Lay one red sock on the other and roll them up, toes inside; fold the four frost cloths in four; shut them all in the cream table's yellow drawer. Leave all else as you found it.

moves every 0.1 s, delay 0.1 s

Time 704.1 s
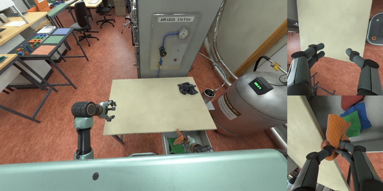C555 R570689277500591542477541412000t500494645i512509646m488507647e586604182 L448647317524588541504541409055t500537645i512465647m488465646e437631222 E497555

R501529498508485494500
R500524499507488495500
R500517499505491496500
R500508499
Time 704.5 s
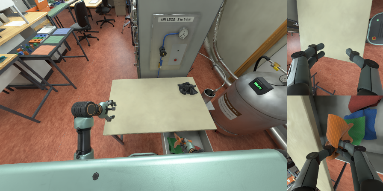C555 R570700277498586551499551414000t500494645i512509646m488507647e581606181 L448647317524588541504541409055t500537645i512465647m488465646e437631222 E497555

hold
hold
hold
hold
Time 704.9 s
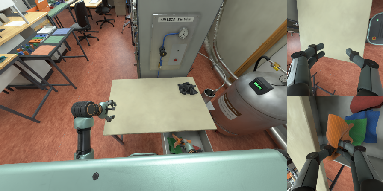C555 R570702277498585553504553415000t500494645i512509646m488507647e580607181 L448647317524588541504541409055t500537645i512465647m488465646e437631222 E497555

R500500500
R500500501
hold
R500500500
